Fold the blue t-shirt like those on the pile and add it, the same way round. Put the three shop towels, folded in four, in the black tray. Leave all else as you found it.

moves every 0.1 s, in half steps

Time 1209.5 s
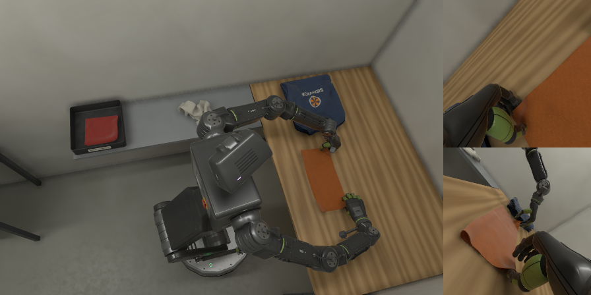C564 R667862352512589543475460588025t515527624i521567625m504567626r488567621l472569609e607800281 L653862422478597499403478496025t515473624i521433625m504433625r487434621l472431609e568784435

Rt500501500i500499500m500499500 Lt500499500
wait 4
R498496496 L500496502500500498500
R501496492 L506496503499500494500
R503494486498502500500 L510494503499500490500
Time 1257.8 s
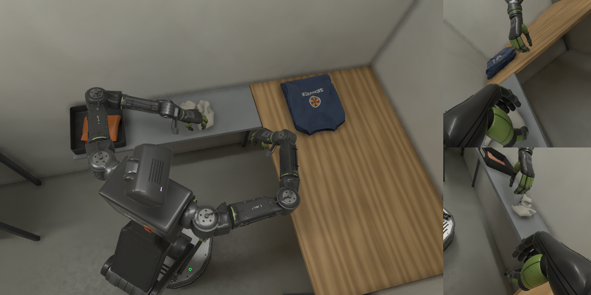C564 R561843418500600500424500564025t515527625i521566625m504566625r487567622l472568609e574785331 L485841440514599503403514480040t515481624i521426626m504426625r488425621l473423609e381782437

L454520542501484494500e452514484
L455522540503482494500e458516484
L459522536503484494500
L463522532501486494500
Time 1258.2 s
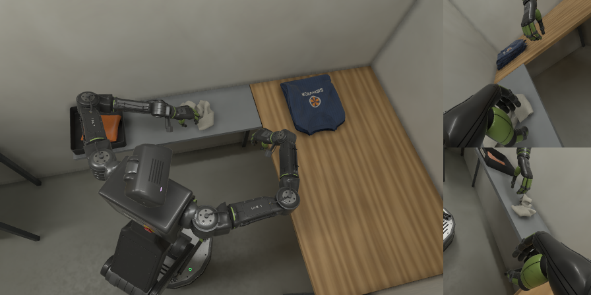C564 R561843418500600500424500564025t515527625i521566625m504566625r487567622l472568609e574785331 L477846448517598506406518470040t515481624i521426626m504426625r488425621l473423609e372785433

L470518529502488496500
L478514520502492498500
L489506509500496498500
L496500502
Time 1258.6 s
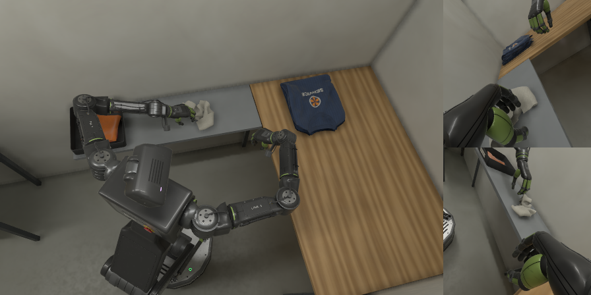C564 R561843418500600500424500565025t515527625i521566625m504566625r487567622l472568609e574785331 L473849453520598508409521464040t515481624i521426626m504426625r488425621l473423609e368787431

hold
hold
L506498501t500501500i500499500m500499500r500499500l500499500
L513498507500498502500
L521498510
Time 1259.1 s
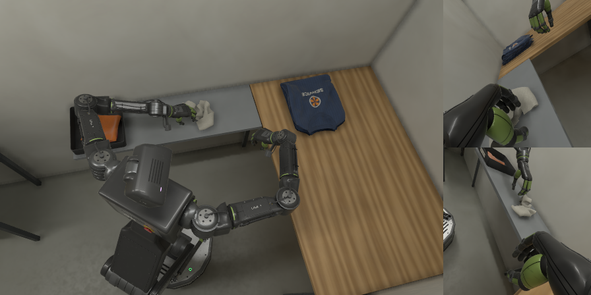C564 R561843418500600500424500564025t515527625i521566625m504566625r487567622l472568609e574785331 L474849454519598508409520463042t515481624i521425626m504425625r488424621l473423609e369788432

L525500510500498502500
L527502512498498504500
L529502513498498504500
L529504513500496502500
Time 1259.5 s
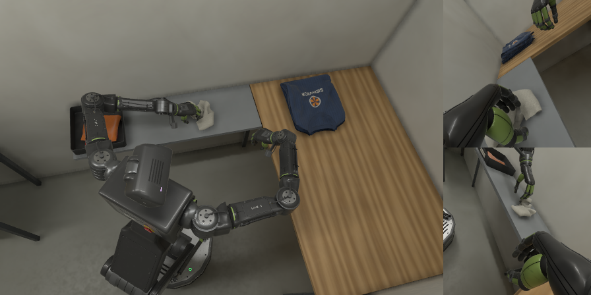C564 R561843418500600500424500564025t515527625i521566625m504566625r487567622l472568609e574785331 L480850456516598507409518462042t515481624i521425626m504425625r488424621l473422609e376788434

L527506514500496502500
L523508512498498502500
L523508512498498504500
L523510512
